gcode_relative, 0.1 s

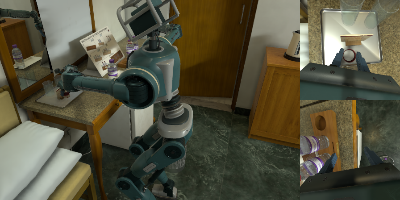R 210 -823 877, 24 -22 -95, -97 -4 -23, 85. L 605 -105 818, 45 -21 -86, -41 -91 1, 39. Base. Camera -194 1074 1580, 18 -83 -53, -98 -21 0

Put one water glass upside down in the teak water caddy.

T1 G91 G1 X14.5 Y15.0 Z-0.3 A3.4 B-6.4 C-3.7 S84.9
T2 G91 G1 X0.1 Y0.3 Z2.4 A0.0 B0.0 C0.0 S34.7
